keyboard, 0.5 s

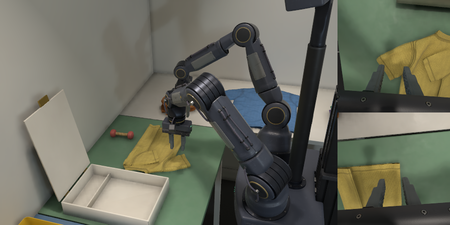R 38 873 1481, 0 100 0, 95 0 -30, 32. L 5 873 1220, 0 100 1, -95 0 31, 35. Base. Camera 984, -2 50 86, 100 3 0

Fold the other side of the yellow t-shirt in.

R> d1 f59 s2 x6 L> d26 f58 w14 x5
